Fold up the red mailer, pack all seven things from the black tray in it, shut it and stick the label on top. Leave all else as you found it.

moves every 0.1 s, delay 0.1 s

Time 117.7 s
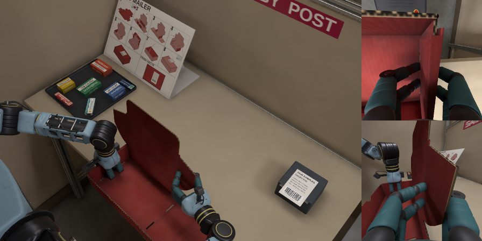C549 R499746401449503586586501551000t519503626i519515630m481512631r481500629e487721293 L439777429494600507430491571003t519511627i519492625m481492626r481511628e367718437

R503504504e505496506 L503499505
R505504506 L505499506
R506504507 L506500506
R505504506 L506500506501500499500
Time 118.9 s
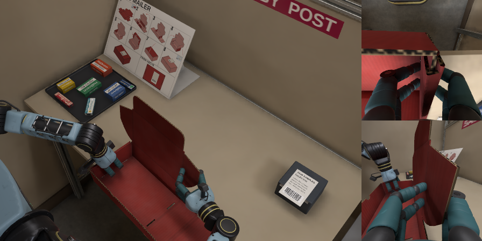C549 R502746403449503586586502551000t519503626i519515630m481512630r481499629e488720297 L441775431517596521429497571003t519512627i519493625m481492626r481511628e358718438

L498498498511501486500
L499498498509501490500e488499500
L499498499
hold
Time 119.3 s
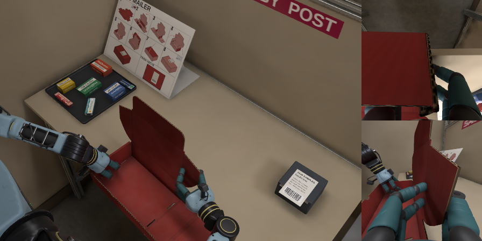C549 R501746403448503586586502551000t519503626i519515630m481512630r481499629e488720297 L441775431533589533430500571003t519512627i519493625m481492627r481512629e351719437

hold
hold
R497508499t499512493i500470483m500471481r500528479 L500500500t500490496i500516491m500520487r500477486
R496507497t499509495i500473486m500474484r500525482 L499500500t500493498i500513494m500517490r500480489
R494507496t499508496i500476488m500477486r500522485 L499501500t500494498i500511495m500515491r500483491
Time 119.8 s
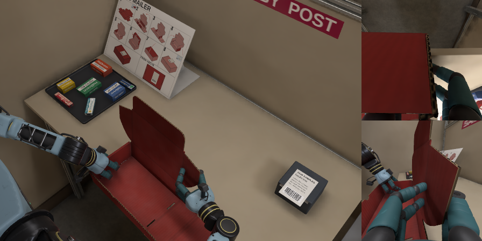C549 R501746403449503586586502551000t519503626i519515630m481512630r481499629e488720297 L441775431534588534430500571003t519512627i519493625m481492627r481512629e351719438

R493506495t499507497i500478490m500478488r500521487 L499501500501500498500t499495499i500509496m500513492r500485492
R493506495t499506497i500479490m500479488r500519487 L499503500t499496499i500508497m500512493r500486493
R494506496i500480491m500480489r500518488 L499504499i500507497r500487493
R496506497t499506497i500481491r500517489 L499505499t500497499i500506498m500511494r500487494
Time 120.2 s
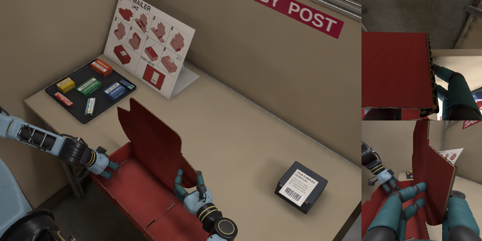C549 R500746402449503586586501551000t519502626i519515630m481513631r481500629e488720294 L441775431535587534430500571004t519513628i519492626m481492627r481512629e350719437

Rt499505498i500482492m500480490r500516490 L499507500m500510494r500488494
Rr500515491 L499509500i500505498
L499510500i500504499m500509495
Rm500480490r500514491 L499512500i500503500m500506498
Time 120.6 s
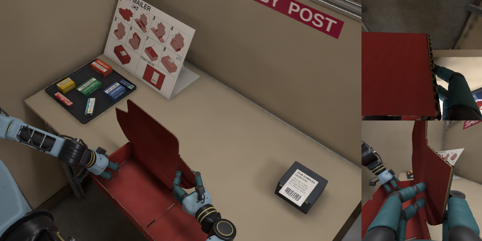C549 R499746401449503586586501551000t519502627i519515630m481514631r481500629e488720294 L441776431536587535430501571005t518514628i519493625m481492626r481513629e350719437

Ri500483493 L499513500
hold
Rr500514492 Lm500506497
hold
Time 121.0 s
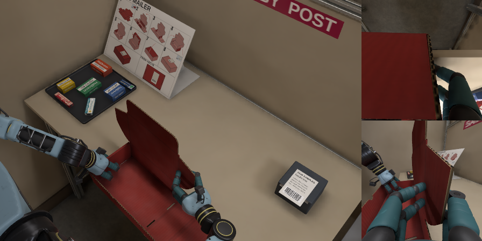C549 R499746401449503586586501551000t519502627i519515630m481514631r481500629e488720294 L441776431536587535430501571005t518514628i519493624m481492627r481513629e350719437

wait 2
R500507501 L499513500502500499500
L499513500503500498500
R500508501 L499513500505501496500
L499513500505501495500
L499513500506501494500
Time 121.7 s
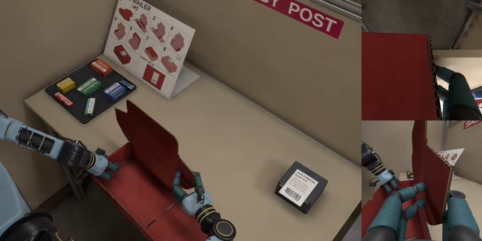C549 R499746401449503586586500552000t519502627i519515630m481514631r481500629e488720294 L441776431538585537429500571005t518514627i519493624m481492627r481513629e349719437

R500508501m500481491r500515491 L499513500506500494500
L499513500506500494500
hold
hold
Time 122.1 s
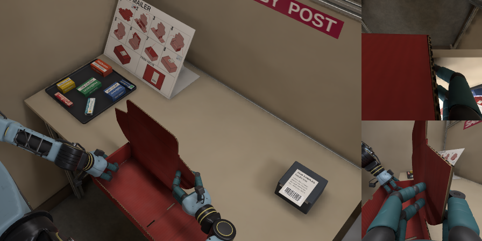C549 R499746401448503586586500552000t519502627i519515630m481514631r481500629e488720294 L441776430540583539430501571004t518514628i519493624m481492627r481514629e349720436

hold
hold
hold
Rt500511493i500473486m500472484r500523483 L499508502501501499500t500489496i500511496m500515492r500477488
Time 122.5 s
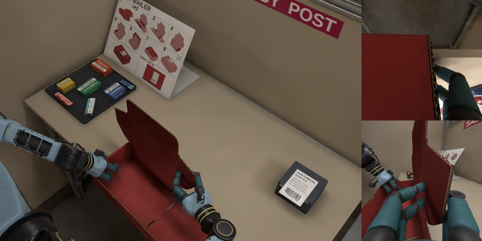C549 R499746401448503586586501552000t519502627i519515630m481514631r481500629e488720294 L441776430540583539430501571004t518514628i519494624m481492627r481514629e348720436

Rt500516490i500467480m500465477r500529476 L498503503498502502500t500488495i500513494m500516491r500478488
Rt499516489i500466479m500465476r500530475 L498502503498502502500t500496499i500504498m500505498r500492497
Rm500465476 L498502502t500502500i500499499m500498500r500502500
Lt500504500i500498499m500497500r500504500
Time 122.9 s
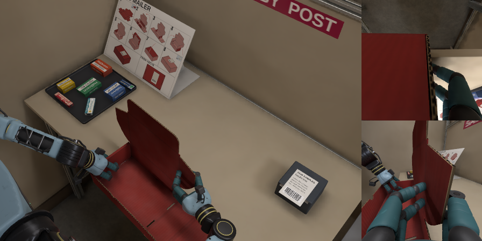C549 R499746401448503586586501552000t519502626i519515630m481513631r481501629e488720294 L441776431538585535431501572005t518513628i519492625m481492627r481513629e349719437

Lt500504500
L499502501501500500500t500502500m500499500r500503500
L499500501500500501500t500499500
R500506500 L500491502494500507500t500499500i500501500
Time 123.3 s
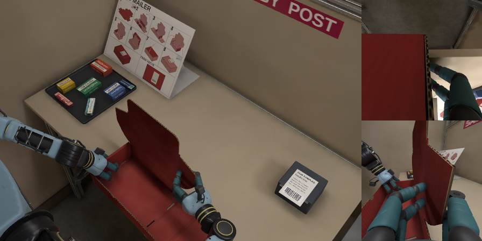C549 R499746401448504586586501552000t519502626i519515630m481513631r481501629e488720294 L440776431538585536431500572011t518517628i519490624m481489627r481517629e348719437

R500505500 L501480503487500514500t500498500i500502500m500501500r500499500
R501503501 L502467503479499521500
R501502501t500512493i500473486m500472484r500524483 L501459502475500525500i500504499m500502499
Rt500504498i500490496m500490496r500509495 L500456500476500524500i500504499m500503499
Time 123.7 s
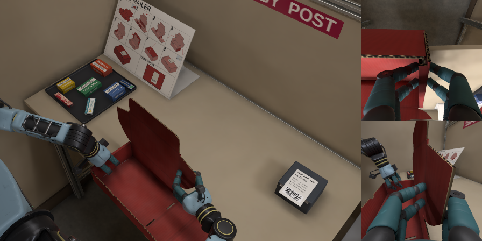C549 R500746402449504586586501551000t519503626i519515630m481513631r481501629e488720294 L440769432522595522430500572010t518515628i519489625m481488628r481517629e353716440

R499501500t500499500i500501500m500501500r500499500 L497460499480501519500i500504499
Rt500497500i500503500m500503500r500497500 L488472502488501512500m500503499
R498501499t500495500i500504500m500505500r500495500 L480486506i500501499m500499500r500501500
Rt500481503i500512501m500511500r500480501 L482500506t500503502i500493503m500492502r500504501
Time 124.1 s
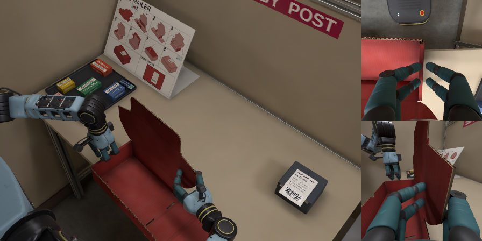C549 R500746402448505586586502552000t519501627i519517630m481516631r481499629e488720294 L439757431502600501431501572006t518515628i519492625m481491627r481516629e363712443

Rt500479504i500511501m500509500 L490508504t500505502i500489505m500490503
Ri500505501m500503500 L497511501t500506503i500488506m500490504r500504502
Rt500493502i500498501m500498500 L499511500i500491504
Ri500494500r500498501 L499508499m500496502r500502501
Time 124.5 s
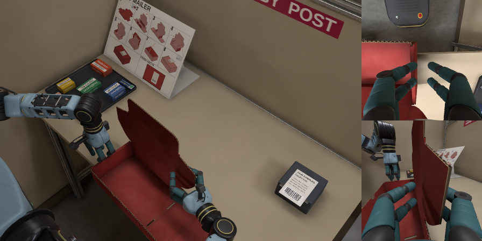C549 R500746402448505586586502552030t519481630i519527631m481524631r481481630e488720294 L435758433500600500431500572019t518519630i519484629m481483629r481520630e359711444

R501501499t500496501i500499500m500501500r500496501 L499509499i500495502m500495502
R509504492 L499510500i500494502m500494502r500501500
R519507484t500494500i500504500m500505500r500494500 L499511500i500493503m500493503
R525511479499500500500i500504500m500505500r500494500 Li500492503m500492503
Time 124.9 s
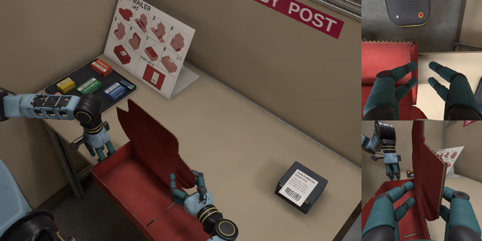C549 R501747400448505586586502552032t519476631i519524631m481524631r481477631e488720294 L435759433502600500431501572022t518521631i519483629m481483629r481521631e359712444

R525513479497499498500t500496500i500504500 L499509500t500505500i500485503m500486503r500505500
R518518483491496493500m500503500 L505498498i500483503m500484503
R511522488484493487500i500502500r500498500 L514488494t500506500i500480504m500481503r500505500
R507525490479492483500e518481500 L528486486t500511500i500473502m500473502r500511500
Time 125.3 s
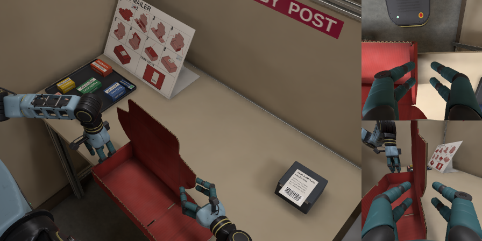C549 R509751393447510584585501553040t519472631i519528631m481528631r481472631e490718294 L435758433501600499431501572029t518525631i519480629m481480630r481525631e359712444

R505526489478492481500t500499500i500501500m500501500e517480501 L538489480t500506500i500491500m500488500r500506500
R504526488478492481500e515482503 L544498474t500512500i500492499m500491499r500513500
R504526488478491481500i500501500m500501500r500499500e513485508 L544506473500500500500t500508500i500500499m500499499r500509500
R504526490478491481500m500501500e512487511 L535519477t500509500i500497500m500498500r500510500
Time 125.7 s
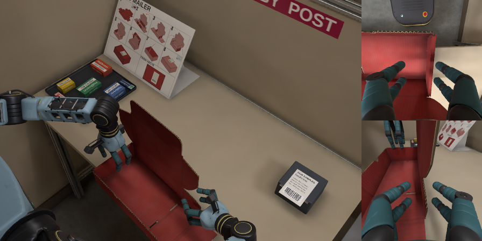C549 R511763389445545570578499562042t519471631i519529631m481529631r481471631e495712294 L450756426500600500431500572061t518536631i519459632m481459631r481535631e373712441

R502524492477492481500 L524531484i500498500
R496514498477495481500 L512543491
R491503503479497481500 L504549496
R491497504486499486500 L499543499
